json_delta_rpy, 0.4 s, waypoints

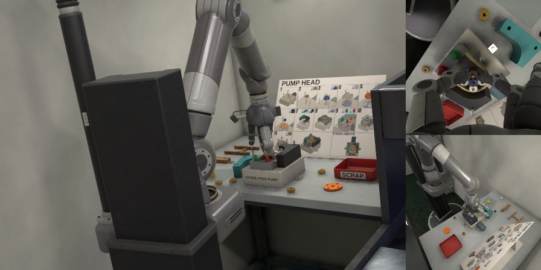R 559 -2 89, 0 0 -100, 86 51 0, 20, tips 0 -23 158, 30 125 157, 0 21 160, -30 125 157. Camera -987 -661 597, 84 48 -24, 46 -87 -16

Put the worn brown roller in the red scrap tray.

{"arm": {"position": {"x": -0.1, "y": 0.1, "z": -0.7}, "rotation": {"roll": 0.0, "pitch": -0.1, "yaw": 0.1}, "grip": 0.07, "thumb": {"thumb_x": 0.0, "thumb_y": 5.0, "thumb_z": 0.0}, "index": {"index_x": 0.0, "index_y": 1.0, "index_z": -0.4}, "middle": {"middle_x": 0.0, "middle_y": -5.0, "middle_z": 0.0}, "ring": {"ring_x": 0.0, "ring_y": 0.2, "ring_z": -0.1}}}
